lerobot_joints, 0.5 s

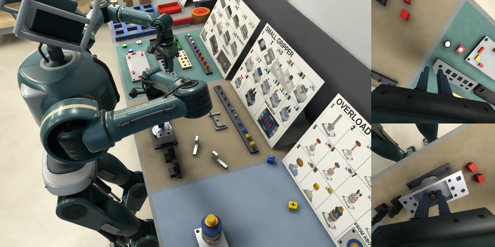R joints 99 4 -109 114 -89 70 -59, 290 41 68, 0 0 -100, 22 98 0, 20. L joints 82 71 -84 118 -94 90 -114, 390 316 110, 0 1 -100, -35 94 1, 20. Torso joints 411. Base. Camera 200 -889 938, 14 71 -69, 96 -26 -7
{"right_j1.pos": 98.8, "right_j2.pos": 4.4, "right_j3.pos": -108.5, "right_j4.pos": 113.9, "right_j5.pos": -89.0, "right_j6.pos": 70.1, "right_j7.pos": -59.4, "right_grip.pos": 18, "left_j1.pos": 82.0, "left_j2.pos": 71.4, "left_j3.pos": -84.1, "left_j4.pos": 117.5, "left_j5.pos": -93.5, "left_j6.pos": 89.9, "left_j7.pos": -113.8, "left_grip.pos": 18, "t1.pos": 410.6, "forward.pos": 0.0, "left.pos": 0.0, "turn_left.pos": 0.0}

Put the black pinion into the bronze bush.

{"right_j1.pos": 98.7, "right_j2.pos": 4.4, "right_j3.pos": -108.6, "right_j4.pos": 113.9, "right_j5.pos": -89.2, "right_j6.pos": 70.1, "right_j7.pos": -59.3, "right_grip.pos": 31, "left_j1.pos": 82.0, "left_j2.pos": 71.4, "left_j3.pos": -84.1, "left_j4.pos": 117.5, "left_j5.pos": -93.5, "left_j6.pos": 89.9, "left_j7.pos": -113.8, "left_grip.pos": 18, "t1.pos": 410.5, "forward.pos": 0.0, "left.pos": 0.0, "turn_left.pos": 0.0}
